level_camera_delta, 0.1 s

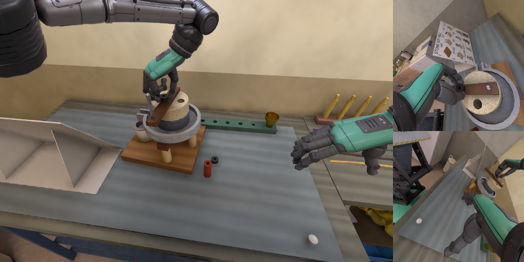R 290 324 222, 0 100 -1, -99 0 13, 96, tips 15 -27 114, 21 120 115, 4 120 116, -13 121 113, -28 117 92. L -98 273 442, 0 100 0, 99 0 17, 18, tips 15 -29 124, 25 -61 125, 6 -64 125, -10 -40 61, -21 -39 55. Base. Head 8 38. Camera 539, -1 68 73, 100 1 0

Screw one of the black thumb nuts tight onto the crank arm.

R500500499t500499499i500500500m500500500r500500500l500501500 L500500499500511500485t499488497i499506498m500505498r500500498l500500499 B500500500 E499500
